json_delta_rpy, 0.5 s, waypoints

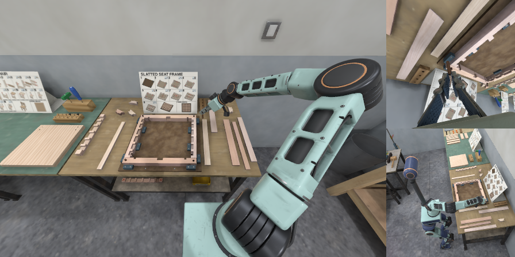R 629 70 135, 38 48 -79, -80 60 -2, 9. Base. Head 0 49. Camera -2 135 688, 66 0 -75, 0 -100 0

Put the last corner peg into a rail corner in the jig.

{"arm": {"position": {"x": -195.4, "y": 35.1, "z": 0.0}, "rotation": {"roll": 3.2, "pitch": -0.4, "yaw": 23.8}, "grip": 0.00}, "base": {"forward": 0.0, "left": 0.2, "turn_left": 0.0}, "head": {"pan": 0.0, "tilt": -0.1}}
